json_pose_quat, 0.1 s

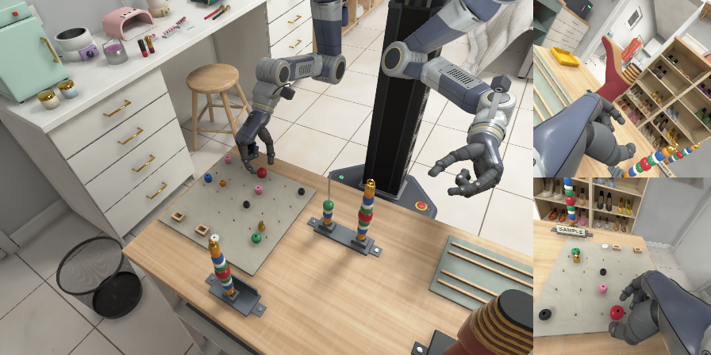R 492 -183 47, 16 34 -93, 91 -42 0, 25, tips 15 19 125, 15 74 126, 6 43 75, -10 40 66, -21 40 59. L 473 235 174, 78 -60 -18, -61 -79 0, 21, tips 16 -21 125, 15 -72 125, 7 -44 74, -10 -40 66, -22 -39 60. Base. Camera 992 237 652, -55 -45 -71, -55 83 -9
{"right": {"position": [0.492, -0.183, 0.047], "rotation": [0.103, -0.827, -0.529, -0.160], "gripper": 0.025, "thumb": [0.015, 0.019, 0.125], "index": [0.015, 0.074, 0.126], "middle": [0.006, 0.043, 0.075], "ring": [-0.010, 0.040, 0.066], "little": [-0.021, 0.040, 0.059]}, "left": {"position": [0.473, 0.235, 0.174], "rotation": [0.207, 0.727, -0.245, 0.608], "gripper": 0.021, "thumb": [0.016, -0.021, 0.125], "index": [0.015, -0.072, 0.125], "middle": [0.007, -0.044, 0.074], "ring": [-0.010, -0.040, 0.066], "little": [-0.022, -0.039, 0.060]}, "base": [0.000, 0.000, 0.000]}

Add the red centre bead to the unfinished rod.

{"right": {"position": [0.495, -0.183, 0.031], "thumb": [0.015, 0.020, 0.125], "middle": [0.006, 0.043, 0.074]}, "left": {"position": [0.473, 0.234, 0.174], "rotation": [0.207, 0.727, -0.245, 0.607], "index": [0.015, -0.071, 0.125], "middle": [0.007, -0.044, 0.073], "little": [-0.021, -0.039, 0.060]}}
